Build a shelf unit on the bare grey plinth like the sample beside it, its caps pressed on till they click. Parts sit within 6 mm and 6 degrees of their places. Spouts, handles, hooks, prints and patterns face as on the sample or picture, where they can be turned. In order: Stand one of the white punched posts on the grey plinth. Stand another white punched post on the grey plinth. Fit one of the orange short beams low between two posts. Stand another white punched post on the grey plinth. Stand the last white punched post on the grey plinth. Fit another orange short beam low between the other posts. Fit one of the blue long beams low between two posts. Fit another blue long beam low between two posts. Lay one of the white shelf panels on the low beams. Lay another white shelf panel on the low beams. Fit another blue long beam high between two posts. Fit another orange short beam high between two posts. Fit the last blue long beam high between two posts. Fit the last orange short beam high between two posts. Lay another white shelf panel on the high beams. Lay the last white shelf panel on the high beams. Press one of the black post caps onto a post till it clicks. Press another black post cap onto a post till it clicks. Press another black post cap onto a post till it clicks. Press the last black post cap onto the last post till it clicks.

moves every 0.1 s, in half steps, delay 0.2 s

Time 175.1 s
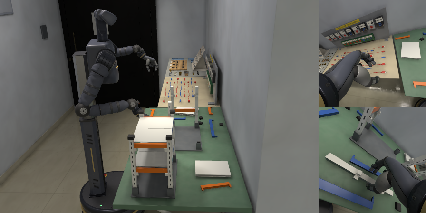C521 R471716691500600500600500492039t515520624i524574626m506574625r490540566l478539559e372662663 L474652860511597476406503467040t515481625i524426625m506425625r490460566l478461560e366619874

hold
R502506498
R502514498
R502524500
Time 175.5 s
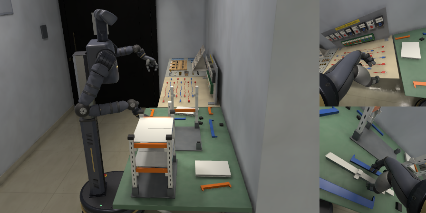C521 R471716691500600500600500492039t515520624i524574626m506574625r490540566l478539559e372662663 L474652860511597476406503467040t515481625i524426625m506425625r490460566l478461560e366619874

R500532500
R500530500
R500524500
R500516498
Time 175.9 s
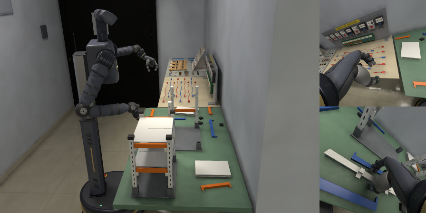C521 R471722691500600500600500492039t515520624i524574626m506574625r490540566l478539559e372663664 L474652860511597476406503467040t515481625i524426625m506425625r490460566l478461560e366619874

R500510498
hold
R500504500
hold
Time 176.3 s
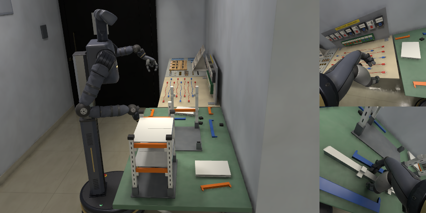C521 R471725691500600500600500492039t515520624i524574626m506573625r490540566l478539559e372663664 L474652860511596476406503467040t515481625i524426625m506425625r490460566l478461560e366619874

Rm500502501
Rt500503501i500495500m500497501
Rt500511501i500487500m500489501
R500502500t500511500i499487500m500488500
Rt500511500i499493500m500494500
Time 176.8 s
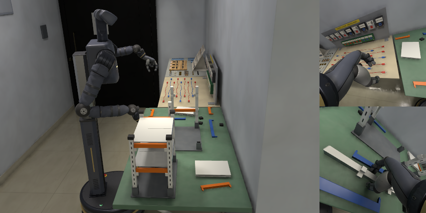C521 R471725691500600500600500492024t515526625i524565626m506566626r490540566l478539559e372663664 L474652860511596476406503467040t515481625i524426625m506425625r490460566l478461560e366619874

Rt500505499m500495499
Rt500503499i500496499m500497499
Rt501509497i499493498m500494498r500500498l501500498
Rt501515495i499490497m499492496r500500497
Rt502517494r500500497l501501497
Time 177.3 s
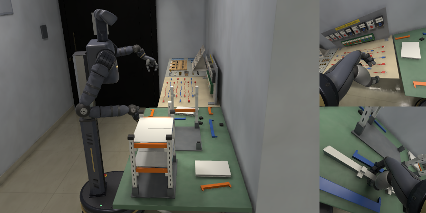C521 R471725691500600500600500492016t515530624i524561626m506561625r490540565l479539558e372663664 L474652860511597476406503467040t515481625i524426625m506425625r490460566l478461560e366619874

Rt502518494i498490496m500491496r500500497
Ri498490497r500500497l501500498
Rr500500497l500500498
Rr500500497l500500498
R500498500
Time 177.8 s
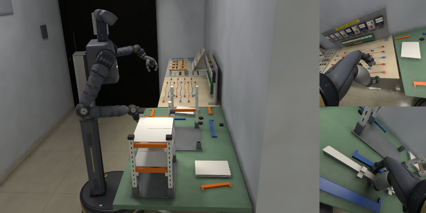C521 R471725691500600500600500492015t515530624i524560626m507561625r490540562l479540555e372663664 L474652860511597476406503467040t515481625i524426625m506425625r490460566l478461560e366619874

R500496500r500501497l500501498
R500492500
R502484500
R502476498r500501499l500501498
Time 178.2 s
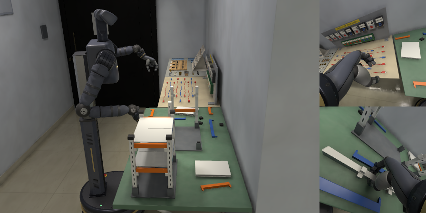C521 R471724691500600500600500492015t515530624i524560626m507561625r490540558l479541553e372663664 L474652860511597476406503467040t515481625i524426625m506425625r490460566l478461560e366619874

R508460497498500500500
R514450496492500499500
R519444495481498497500r499501499e518510501
R522440497471496495500
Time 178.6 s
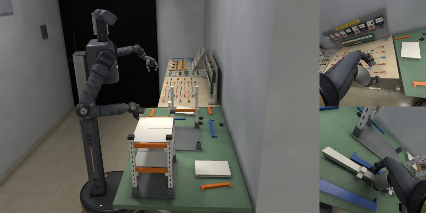C521 R472718690500600499600500491015t515530624i524560626m507561625r490541557l478541551e373664663 L474652860511597476406503467040t515481625i524426625m506425625r490460566l478461560e366619874

R525434494465496494500
R529426491463496494500
R533418489461496496500
R537414488461498496500
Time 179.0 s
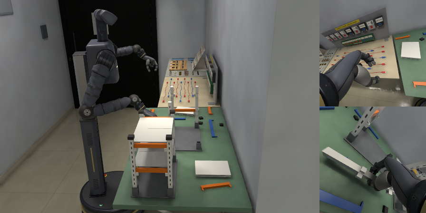C521 R477704688504597477600494495015t515530624i524560626m507560625r490542556l478542551e380667666 L474652860511597476406503467040t515481625i524426625m506425625r490460566l478461560e366619874

R538410486463498496500
R540408485465500496500
R544410481463500496500e592518507
R547416478461500498500e598512503
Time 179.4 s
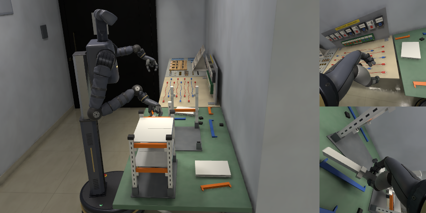C521 R487682683508585448599490499015t515530624i524560626m507560625r490542556l478542551e395673670 L474652860511597476406503467040t515481625i524426625m506425625r490460566l478461560e366619874

R552424473462500500500e595504499
R558432470464502500500
R563442466463502498500
R568450459461502498500
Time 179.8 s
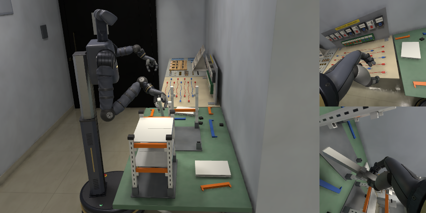C521 R496667678508569428599489501015t515530624i524560626m507560625r490542556l478542551e415674670 L474652860511597476406503467040t515481625i524426625m506425625r490460566l478461560e366619874

R575458451462504500500
R581468447464504502500
R586478444466504503500
R588486441466504503500
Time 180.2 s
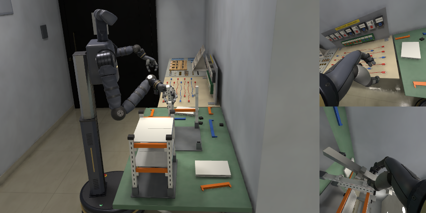C521 R512656668506546411599490501015t516530624i524560626m507560625r490542556l478542551e431670666 L474652860511597476406503467040t515481625i524426625m506425625r490460566l478461560e366619874

R585496446464506506500e555470475
R579510451465508508500
R570530458467508507500
R561552466471508509500
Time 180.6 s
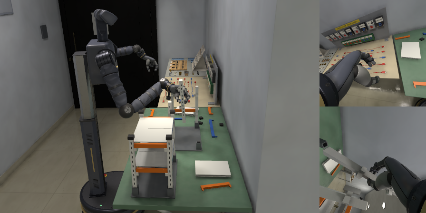C521 R530653655500521402600494499015t516530624i524560626m507560625r490542556l478542551e443664662 L474652860511597476406503467040t515481625i524426625m506425625r490460566l478461560e366619874

R558568472479506507500
R555574477487504506500
R540566485
R525550492
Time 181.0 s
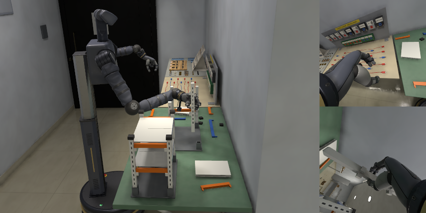C521 R543663648492501400600499492015t516530624i524560626m507560625r490542556l478542551e452661666 L474652860511597476406503467040t515481625i524426625m506425625r490460566l478461560e366619874

R512534498
R504518499
hold
hold
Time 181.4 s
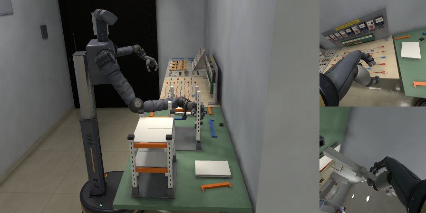C521 R549672646492500400600500492015t516530624i524560626m507560625r490542556l478542551e454660668 L474652860511597476406503467040t515481625i524426625m506425625r490460566l478461560e366619874

hold
hold
R498502500
R500506500504498499500t502517495m499492497r500501499
R500510502
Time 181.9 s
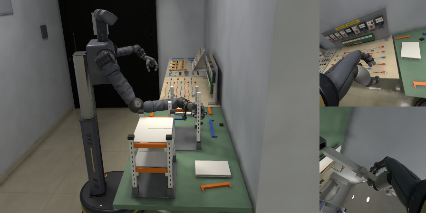C521 R549673646493500400600500493015t516530624i524560626m507560625r490542556l478542551e454660668 L474652860511597476406503467040t515481625i524426625m506425625r490460566l478461560e366619874

R500510500504498499500
R500512502
R500510500
R500510500
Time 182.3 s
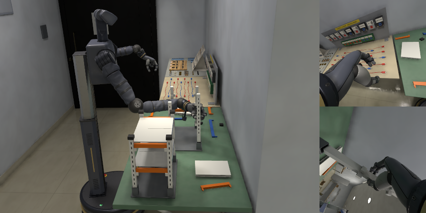C521 R549675646494503400600500494015t516530624i524560626m507560625r490543556l478542551e453661669 L474652860511597476406503467040t515481625i524426625m506425625r490460566l478461560e366619874

R500506500
hold
R500500500
hold
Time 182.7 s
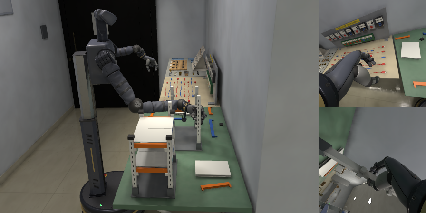C521 R549678646494503400600500494015t516530624i524560626m507560625r490543556l478542551e453661669 L474652860511597476406503467040t515481625i524426625m506425625r490460566l478461560e366619874

hold
R498506500
R498514500
R500524500
R500528500
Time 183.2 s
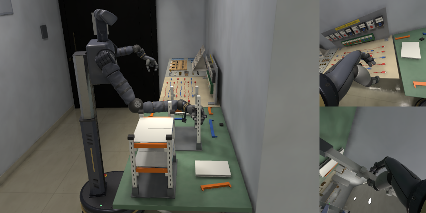C521 R549679646494503400600500494015t516530624i524560626m507560625r490543556l478542551e453661669 L474652860511597476406503467040t515481625i524426625m506425625r490460566l478461560e366619874

R500528500
R500526500
R500520500
R498512500
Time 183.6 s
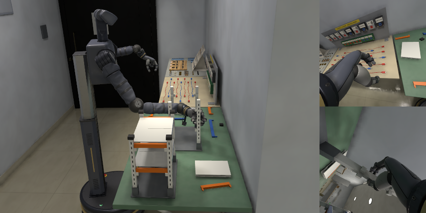C521 R549685646494503400600500494015t516530624i524560626m507560625r490543556l478542551e454661672 L474652860511597476406503467040t515481625i524426625m506425625r490460566l478461560e366619874

Rt500518494m499493497
hold
R500500500
hold
Rt501513496i499492497m500495498
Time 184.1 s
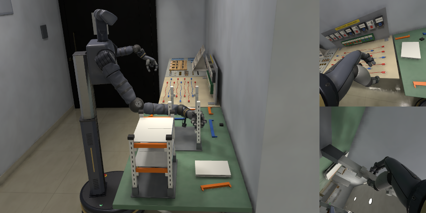C521 R549687646494503400600500494015t515530624i524560626m506560625r490543556l478542551e454661672 L474652860511597476406503467040t515481625i524426625m506425625r490460566l478461560e366619874

Rt500504499i500497499m500498499
Rt500499500i500501500m500501500
Rt500498500i500502500m500502500
Rt500497500i499503500m500503500
Rt500496500i500504500m500504500
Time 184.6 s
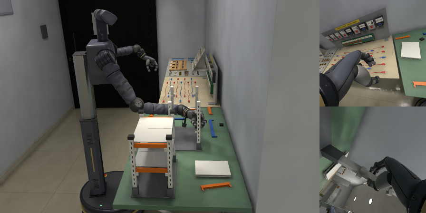C521 R549687646494503400600500494019t515528624i524562626m506562625r490543556l478542551e454661672 L474652860511597476406503467040t515481625i524426625m506425625r490460566l478461560e366619874

Rt500490500i500513500m500512500r500498504l500499504
Rt500493500i500511500r500499504l500499503
Ri500507499r500498507l501498505
Rm500502500l500500503
